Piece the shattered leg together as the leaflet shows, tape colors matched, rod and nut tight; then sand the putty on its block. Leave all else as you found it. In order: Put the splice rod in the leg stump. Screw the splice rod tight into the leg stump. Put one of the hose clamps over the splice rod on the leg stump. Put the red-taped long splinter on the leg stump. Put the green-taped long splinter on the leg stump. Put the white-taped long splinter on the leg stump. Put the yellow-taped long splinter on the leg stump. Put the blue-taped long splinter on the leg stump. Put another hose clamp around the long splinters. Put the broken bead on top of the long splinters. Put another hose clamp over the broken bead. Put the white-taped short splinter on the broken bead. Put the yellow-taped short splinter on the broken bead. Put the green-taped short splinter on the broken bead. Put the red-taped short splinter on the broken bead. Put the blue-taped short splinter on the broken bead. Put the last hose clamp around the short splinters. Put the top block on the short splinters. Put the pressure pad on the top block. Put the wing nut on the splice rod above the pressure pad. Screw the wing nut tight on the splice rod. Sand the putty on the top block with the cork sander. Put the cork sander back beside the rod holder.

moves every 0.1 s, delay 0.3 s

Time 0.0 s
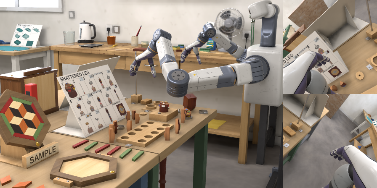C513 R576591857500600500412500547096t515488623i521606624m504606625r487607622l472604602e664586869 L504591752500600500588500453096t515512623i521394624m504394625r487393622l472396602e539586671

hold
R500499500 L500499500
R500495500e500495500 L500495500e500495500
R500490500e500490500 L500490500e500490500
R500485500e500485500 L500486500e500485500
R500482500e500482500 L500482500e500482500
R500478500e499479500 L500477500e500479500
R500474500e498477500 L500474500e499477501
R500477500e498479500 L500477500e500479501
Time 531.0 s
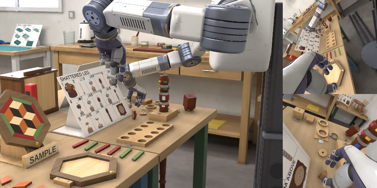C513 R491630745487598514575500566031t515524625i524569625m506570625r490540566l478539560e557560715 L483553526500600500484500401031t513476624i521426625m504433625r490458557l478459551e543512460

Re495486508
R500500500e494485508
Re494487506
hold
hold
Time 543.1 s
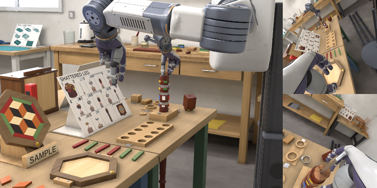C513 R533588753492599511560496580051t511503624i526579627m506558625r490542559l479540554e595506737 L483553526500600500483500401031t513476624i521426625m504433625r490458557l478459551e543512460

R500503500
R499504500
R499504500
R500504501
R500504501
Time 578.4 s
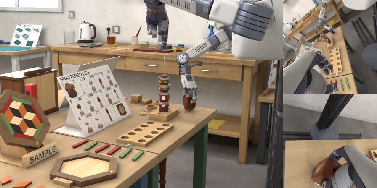C513 R568630785496597523536523409047t515515624i524577626m506577625r490541558l478541552e626537798 L518537592500600500483500401031t513476624i521426625m504433625r490458557l478459551e575511526

R492458493497509500500
R490452491497510500500
R489449489497511499500
R489449489497511500500
R489449490497511500500
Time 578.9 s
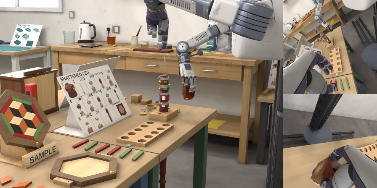C513 R566613783499598520525520405047t515515624i524577626m506577625r490543556l478541551e627524801 L518537592500600500483500401031t513476624i521426625m504433625r490458557l478459551e575511526

R489448490497511500500
R489448489496511500500
R489449489496511501500
R489450490497511501500
R489449490497511501500
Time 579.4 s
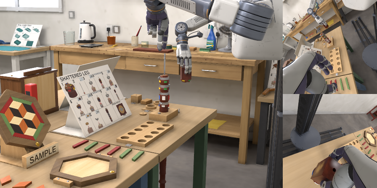C513 R560587777502599515506515401047t515515624i524577626m506577625r490543556l478541551e626503802 L518537591500600500483500401031t513476624i521426625m504433625r490458557l478459551e575511526

R489449490497511501500
R490450490497511501500e507477492
R490450490497511501500e506478492
R488449488497511501500e505481493
R484453486497511501500
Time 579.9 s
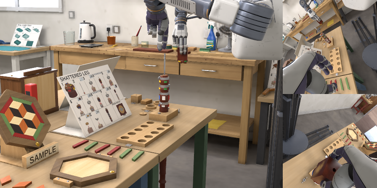C513 R554560771503600509486509401047t515515624i524577626m506577625r490543556l478541551e629487799 L518537591500600500483500401031t513476624i521426625m504433625r490458557l478459551e575511526

R476465482497512501500e491502502
R468480478497513502500
R466495478497511502500
R469503480498508501500
R475507483498507501500
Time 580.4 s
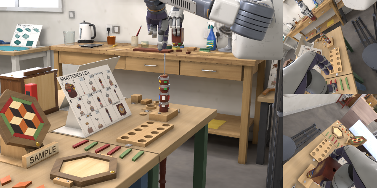C513 R545538763502600503465504406047t515515624i524577626m506577625r490543556l478541551e630480797 L518537591500600500483500401031t513476624i521426625m504433625r490458557l478459551e575511526

R480509487499506502500
R488512492
R494514496
R497513499
R499509500
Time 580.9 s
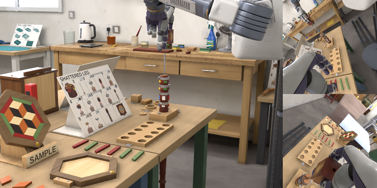C513 R532540754501600500453501412047t515515624i524577626m506577625r490543556l478541551e618476796 L518537591500600500483500401031t513476624i521426625m504433625r490458557l478459551e575511526

R500505500e500499499
hold
hold
hold
hold
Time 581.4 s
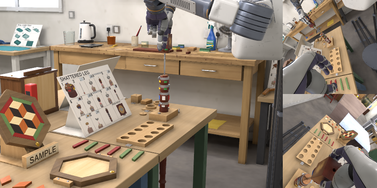C513 R531545754500600500453500412047t515515624i524577626m506577625r490543556l478541551e615477796 L518537592500600500483500401031t513476624i521426625m504433625r490458557l478459551e575511526

R500501500
R500503499501501500500
R500503499
R500502499
hold
R500501500
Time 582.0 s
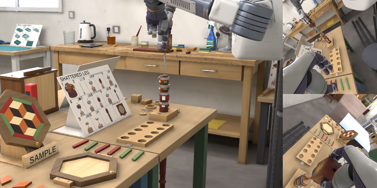C513 R531546754500600501452501412047t515515624i524577626m506577625r490543556l478541551e615476796 L518537592500600500484500401031t513476624i521426625m504433625r490458557l478459551e575511526

R500502500
R500502500
R500502500
R500502500
R500503500
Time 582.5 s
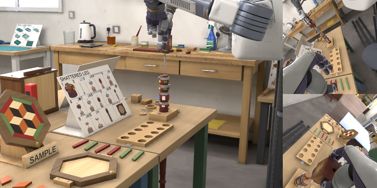C513 R530547754500600501452501412047t515515624i524577626m506577625r490543556l478541551e615476796 L518537591500600500483500401031t513476624i521426625m504433625r490458557l478459551e575511526

R500503500
R500502500
R500502500
R500502500
R500502500
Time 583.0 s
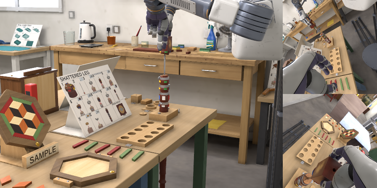C513 R530548754500600501452501412047t515515624i524577626m506577625r490543556l478541551e614477796 L518537591500600500483500401031t513476624i521426625m504433625r490458557l478459551e575511526

hold
Rt503525495i498487498
hold
hold
R500507499500500499500
